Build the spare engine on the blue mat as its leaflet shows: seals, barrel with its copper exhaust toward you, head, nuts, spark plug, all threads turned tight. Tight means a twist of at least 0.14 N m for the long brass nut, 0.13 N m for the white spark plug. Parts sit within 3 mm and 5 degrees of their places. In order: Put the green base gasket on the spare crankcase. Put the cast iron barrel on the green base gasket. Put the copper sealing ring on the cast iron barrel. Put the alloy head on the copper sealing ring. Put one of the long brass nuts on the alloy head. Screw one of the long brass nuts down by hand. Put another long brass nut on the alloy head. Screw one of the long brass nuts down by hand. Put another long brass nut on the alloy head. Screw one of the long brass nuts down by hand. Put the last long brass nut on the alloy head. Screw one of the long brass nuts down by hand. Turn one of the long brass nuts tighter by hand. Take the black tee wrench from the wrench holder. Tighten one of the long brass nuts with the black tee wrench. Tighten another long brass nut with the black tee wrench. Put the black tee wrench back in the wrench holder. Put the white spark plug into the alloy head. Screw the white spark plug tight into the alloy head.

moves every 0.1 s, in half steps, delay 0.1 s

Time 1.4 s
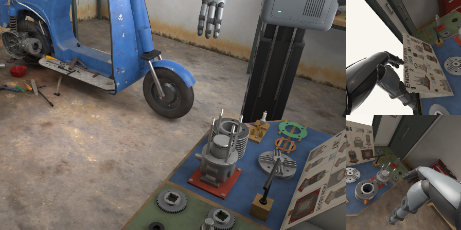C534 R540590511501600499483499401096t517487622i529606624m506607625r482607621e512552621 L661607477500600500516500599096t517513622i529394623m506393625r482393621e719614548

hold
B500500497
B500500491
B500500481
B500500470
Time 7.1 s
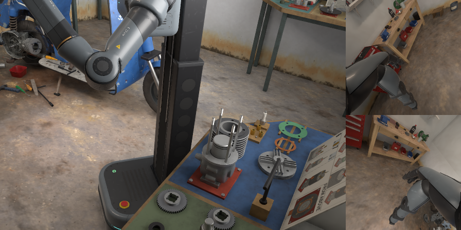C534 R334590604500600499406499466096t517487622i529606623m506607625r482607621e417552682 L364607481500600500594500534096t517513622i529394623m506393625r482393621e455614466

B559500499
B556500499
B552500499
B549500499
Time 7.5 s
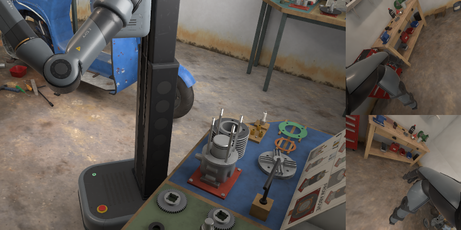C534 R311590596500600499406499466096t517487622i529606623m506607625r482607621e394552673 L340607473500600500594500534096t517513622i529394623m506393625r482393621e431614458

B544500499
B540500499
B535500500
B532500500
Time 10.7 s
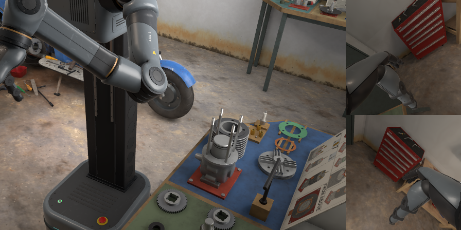C534 R316590458500600499465499407096t517487622i529606623m506607625r482607621e310552572 L429607401500600500535500594096t517513622i529394623m506393625r482393621e499614461

B500500586
B500500586
B500500585
B500500584
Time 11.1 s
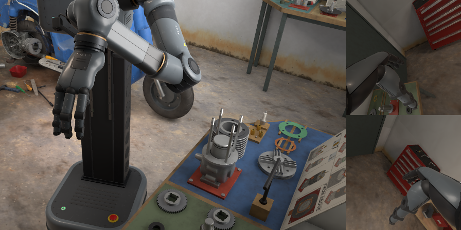C534 R345590430501600499490499401096t517487622i529606623m506607625r482607621e310552538 L469607404500600500509500600096t517513622i529394623m506393625r482393621e521614480

B500500583
B500500582
B500500579
B500500577
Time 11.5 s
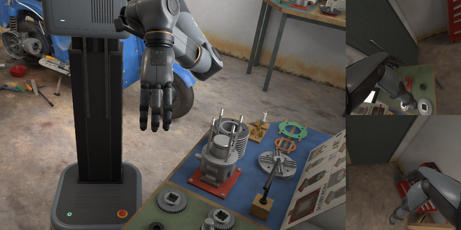C534 R380590411501600500515499401096t517487622i529606623m506607625r482607621e319552507 L506607417500600500485500599096t517513622i529394623m506393625r482393621e538614503

B500500575
B500500571
B500500567
B500500564
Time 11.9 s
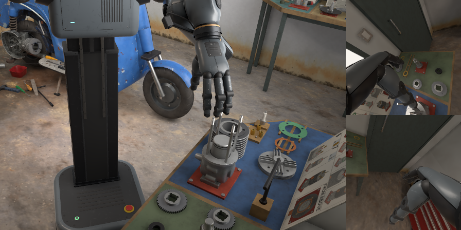C534 R413590402501600500536499407096t517487622i529606623m506607625r482607621e333552483 L535607435500600500463500593096t517513622i529394623m506393625r482393621e547614526

B500500560
B500500555
B500500551
R497500500 B500500547
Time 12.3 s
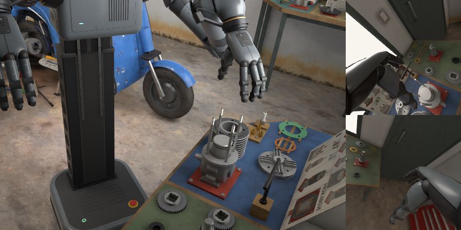C534 R440590400501600500552499414096t517487622i529606623m506607625r482607621e347552466 L554607454500600500448500585096t517513622i529394623m506393625r482393621e551614546

L497500500 B500500542
B500500536
B500500530
R497498500 L499498498 B500500526
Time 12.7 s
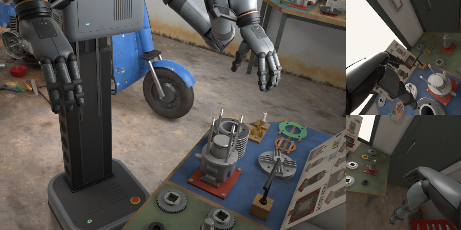C534 R458590402501600500561499421096t517487622i529606623m506607625r482607621e358552456 L565607468500600500438500579096t517513622i529394623m506393625r482393621e551614559

B500500520
B500500515
R498500501 L497500500 B500500509
hold
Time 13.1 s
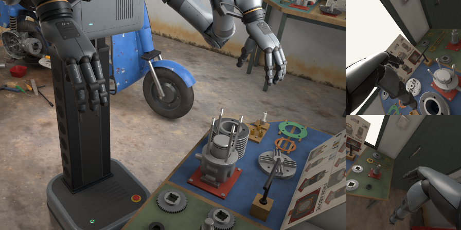C534 R465590403501600500565499424096t517487622i529606623m506607625r482607621e363552453 L569607474500600500435500576096t517513622i529394623m506393625r482393621e551614564

hold
hold
Lm500501500 B500500500
Lm500515500r501508501
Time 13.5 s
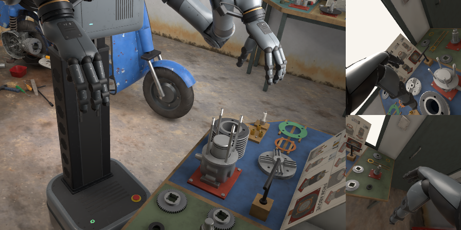C534 R465590403501600500565499424096t517487622i529606623m506607625r482607621e363552453 L569607474500600500434500576096t517513622i529394623m506393625r482393621e551614564

Lm500547486r503537497
Li500501500m500555466r505562472
Lm500541455r504554453
Lm500517465r501526452
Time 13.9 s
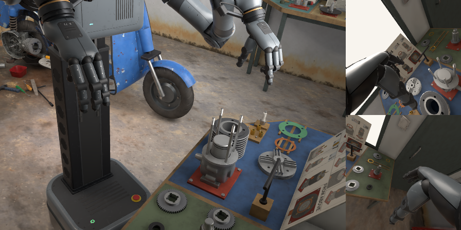C534 R465590403501600500565499424096t517487622i529606623m506607625r482607621e363552453 L569607474500600500434500576073t517513622i529395624m506451592r487455595e551614564

Lm500505483r500505473
hold
Lr500500497
hold
L502504496e505494504
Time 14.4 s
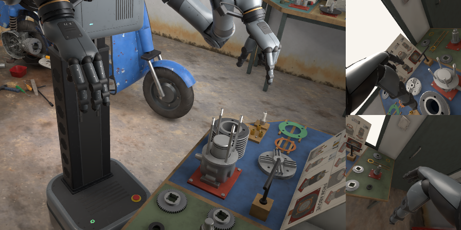C534 R465590403501600500565499424096t517487622i529606623m506607625r482607621e363552453 L569607474500600500434500576071t517513622i529395624m506456575r487460567e551614564

L507510492500498497500e512486513
L510518490501498494500e518478521
L516530488500498493500e526468531
L526542491500496493500e530458540
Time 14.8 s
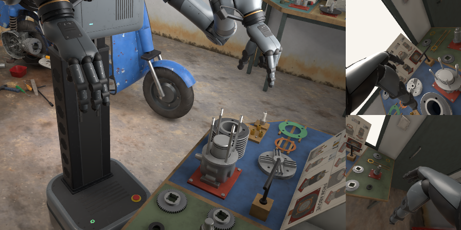C534 R465590403501600500565499424096t517487622i529606623m506607625r482607621e363552453 L571610472503600500434502575071t517513622i529395624m506456575r487460567e555609568

L537552500501492494500e530448547
L548562511502490496500e531438554
L563574530502486496500e528430561
L578580551502482499500e522426566
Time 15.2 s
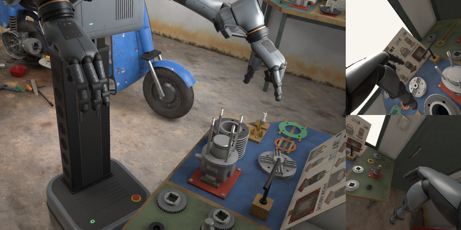C534 R465590403501600500565499424096t517487622i529606623m506607625r482607621e363552453 L580622473508600502429504571071t517513622i529395624m506456575r487460567e562596580

L590578573501478502500e513426570
L598574594501474504500e506424571
L600564613499472506500e497426570
L598550624496468505500e491430564
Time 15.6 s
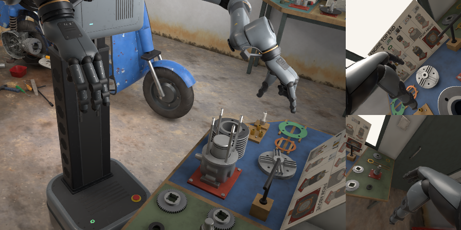C534 R465590403501600500565499424096t517487622i529606623m506607625r482607621e363552453 L600639491506600505418502557071t517513622i529395624m506456575r487460567e563580595

L588538627496468505500e486434558
L576526621495470504500e483444550
L562516609495474504500e481454544
L547508590497480502500e484466529
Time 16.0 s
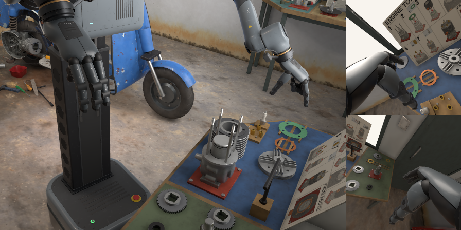C534 R465590403501600500565499424096t517487622i529606623m506607625r482607621e363551453 L619646518501600502407500536071t517513622i529395624m506456575r487460567e560567606

L531504562497486502500e489478518
L516500531497492500500
L504500512
hold
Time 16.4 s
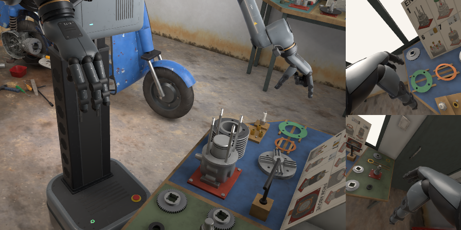C534 R465590403501600500565499424096t517487622i529606623m506607625r482607621e363552453 L624647529500600500404500528071t517513622i529395624m506456575r487460567e558564609

hold
L499512498t500497501i500503501
L499528498i499508502
L500550500t500493501i499509501
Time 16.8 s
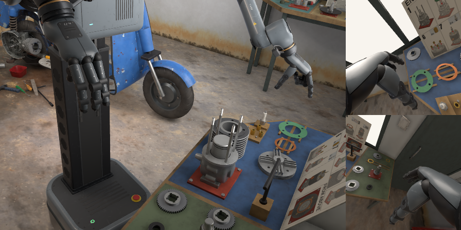C534 R465590403501600500565499424096t517487622i529606623m506607625r482607621e363552453 L624649529500600500404500528069t517512622i529397624m506456575r487460567e558565608

L500572500500498500500t500488501i499509500
L499586498t500488500i499511495
L499586498500500500500t500489496i499512490
L500572500t500488488i499513485
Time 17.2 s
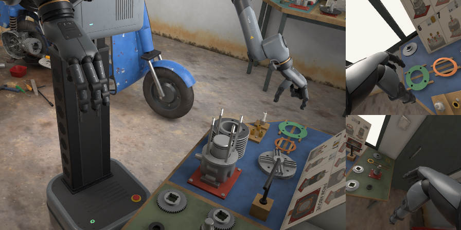C534 R465590403501600500565499424096t517487622i529606623m506607625r482607621e363552453 L624665529500600500404500527048t517498623i527412622m506456575r487460567e560575604

L498558501500500500500t500488485i499511489
L498538501t500490488i499509494
L500522500t500492494i500503498
L500510500t500497499i500503500
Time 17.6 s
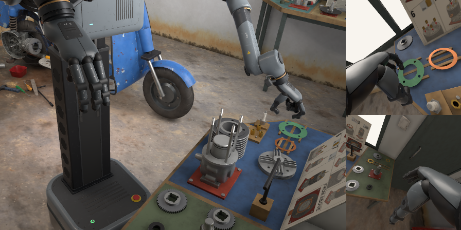C534 R465590403501600500565499424096t517487622i529606623m506607625r482607621e363552453 L624676529499600500404499527026t517484608i526426609m506456575r487460567e561581602

Lt500499500i500501500
Lt500498499i500504499m500500499r500500499
Lt500499500i500501500r500500499
L500500500t500498500i500502500
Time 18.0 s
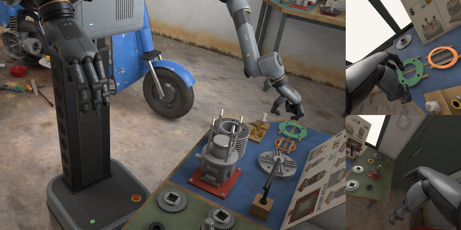C534 R465590403501600500565499424096t517487622i529606623m506607625r482607621e363552453 L624677529500600500404499527021t517480607i526429608m506456575r487460566e561582602

L500510500i500499500r500500501
L499524498i500499500m500500501
L500538497e502522483
L502546499499498498500e501526482
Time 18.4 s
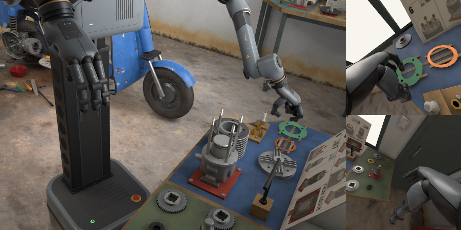C534 R465590403501600500565499424096t517487622i529606623m506607625r482607621e363552453 L624681529500600500404499527020t517479608i526429609m506456575r487460567e561585600

L500536500t500501500e500524487
L498524501e500518493
L500512500e499512496
L500508500
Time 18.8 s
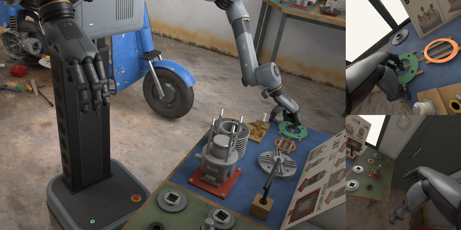C534 R465590403501600500565499424096t517487622i529606623m506607625r482607621e363552453 L624688529500600500404500527021t517480608i526428609m506456575r487460567e561589598

hold
hold
hold
Lt500495500i500505500
hold
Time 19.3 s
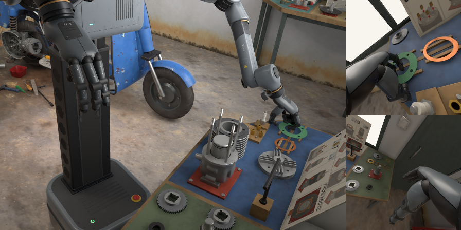C534 R465590403501600500565499424096t517487622i529606623m506607625r482607621e363552453 L624689529500600500404500527021t517480608i526428609m506456575r487460567e561589598

Li500505500
Lt500498500i500505500
Lt500498500i500504500
Lt500498500i500505500
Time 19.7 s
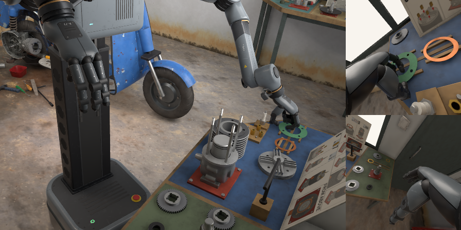C534 R465590403501600500565499424096t517487622i529606623m506607625r482607621e363552453 L624689529500600500404500527012t518474608i526435609m506456575r487460567e561589598

Lt500497500i500505500
Lt500497500i500505500
Lt500501500i500501500
Lt500498499i500502499m500500498r500500499
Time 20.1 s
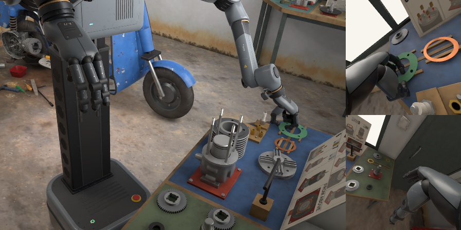C534 R465590403501600500565499424096t517487622i529606623m506607625r482607621e363552453 L624688529500600500404500527008t517472608i525440609m506456575r487460567e561589598

Lt500497498i500502498m500500497r500500497
Lm500500497
Lt501496498i500504498m500500497r500500497
Lm500500497r500500497
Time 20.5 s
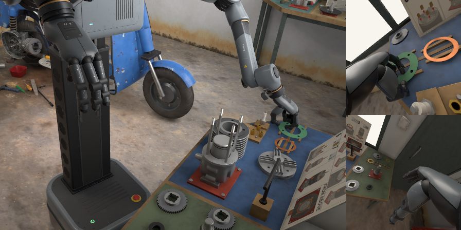C534 R465590403501600500565499424096t517487622i529606623m506607625r482607621e363552453 L624689529500600500404500527008t517472608i525439608m506456572r487460564e561589598

Lm500500497r500500497
Lm500500497r500500497
hold
L500494500t501497499m500500497r500499498
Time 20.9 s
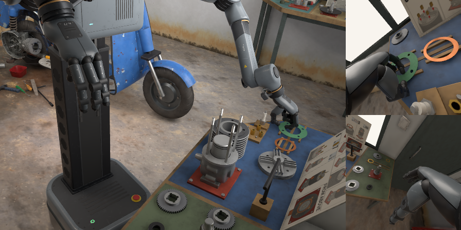C534 R465590403501600500565499424096t517487622i529606623m506607625r482607621e363552453 L624689529500600500404500527007t517472608i525439608m506456568r487460561e561589598

L500482500
L500462500
L499440498m500500499r500499499
L494428495
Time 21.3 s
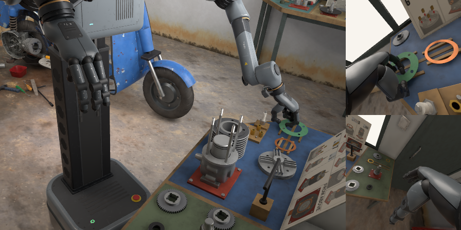C534 R465590403501600500565499424096t517487622i529606623m506607625r482607621e363552453 L624683529500600500404500527007t517471608i525440609m506456566r487459559e561584601

L482434486
L467444472501500502500
L450450457
L439450446
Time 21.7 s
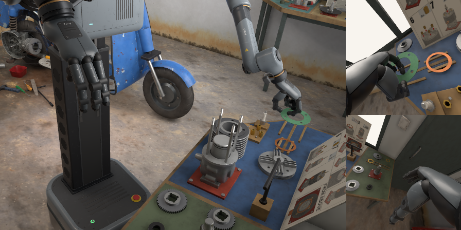C534 R465590403501600500565499424096t517487622i529606623m506607625r482607621e363552453 L619669524500600500404500527007t517472608i525440609m506456565r487458558e561577603

L433452440e506486485
L432452439e509488478
L429450438
L430452440501498502500
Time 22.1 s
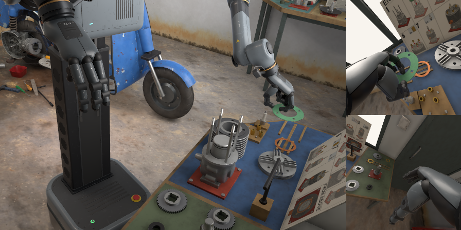C534 R465590403501600500565499424096t517487622i529606623m506607625r482607621e363552453 L604658511500600500404500526007t517472608i525440609m506456565r487458558e562575600

L432450439
L430450437
L429450438
L430450440e510504450
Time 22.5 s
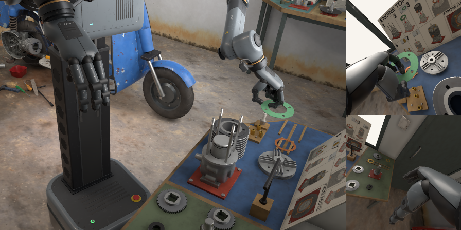C534 R465590403501600500565499424096t517487622i529606623m506607625r482607621e363552453 L589647498500600500403500525007t517472608i525440609m506456565r487458558e564576591

L430450440e510500443
L430450437e508502437
L429450438
L430450440
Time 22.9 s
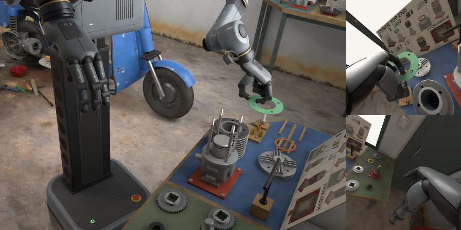C534 R465590403501600500565499424096t517487622i529606623m506607625r482607621e363552453 L573636484499600500403499525007t517472608i525440609m506456565r487458558e566577578

L432450439
L432450439
L430450440e489490418
L434456442500498500500
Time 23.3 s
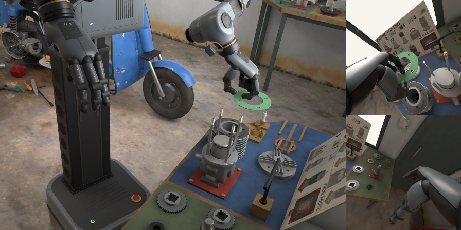C534 R465590403501600500565499424096t517487622i529606623m506607625r482607621e363552453 L558625471499600500403499525007t517472608i525440609m506456565r487458558e564577561

L442464449
L452480459
L463502470
L476520481
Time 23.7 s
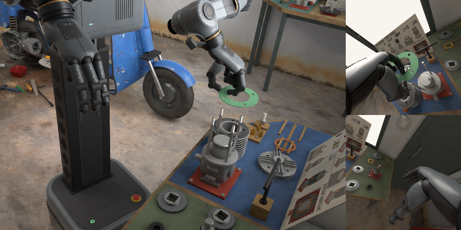C534 R465590403501600500565499424096t517487622i529606623m506607625r482607621e363552453 L545619460499600500403499524007t517472608i525440609m506456565r487458558e560577548

L486534488
L494536495
L499528498
L500516500e500500500
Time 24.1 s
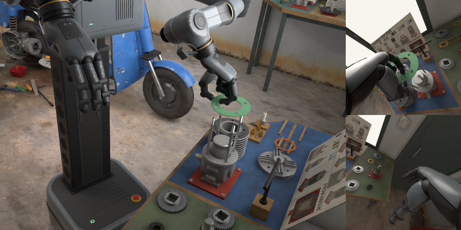C534 R465590403501600500565499424096t517487622i529606623m506607625r482607621e363552453 L543626458499600500403499524007t517472608i525440609m506456565r487458558e559580546

hold
hold
hold
R502502499498498501500
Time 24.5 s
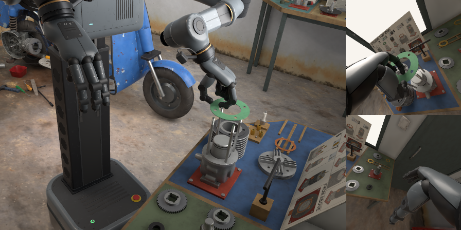C534 R465590403501600500565499424096t517487622i529606623m506607625r482607621e363552453 L543627458499600500403499524007t517472608i525440609m506456565r487458558e559580546

R502506496497496502500
R504510492492492503500
R509516488489486506500
R512524486486480508500
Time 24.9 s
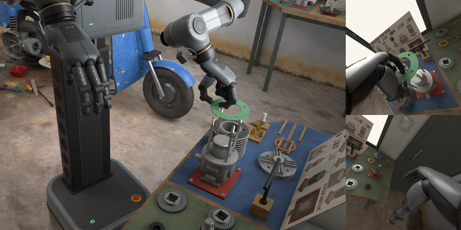C534 R466592401498600495570497429096t517487622i529606623m506607625r482607621e364554451 L543627458499600500403499524007t517472608i525440609m506456565r487458558e559580546

R514530482481474512500
R518536481477470512500
R524544482474466515500
R528548484469460518500
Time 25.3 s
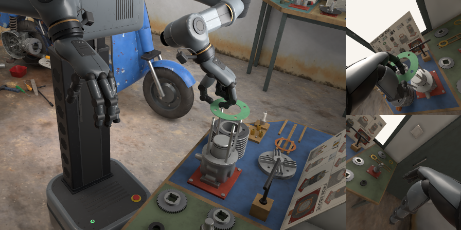C534 R470600396492597477585495447096t517487622i529606623m506607625r482607621e367560447 L543627458499600500403499524007t517472608i525440609m506456565r487458558e559580546

R534552485466454521500e520534480
R540556490461450522500
R546558495458446524500
R551558502454444525500
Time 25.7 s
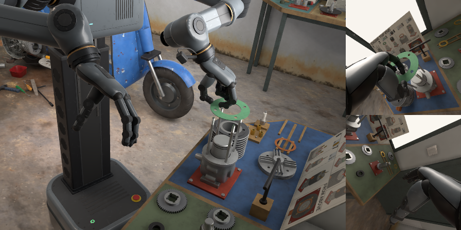C534 R479612393490584446599501483096t517487622i529606623m506607625r482607621e372569442 L543627458499600500403499524007t517472608i525440609m506456565r487458558e559580546

R555552506448442527500
R556546511443442528500
R552534513440444527500
R548526514436448525500
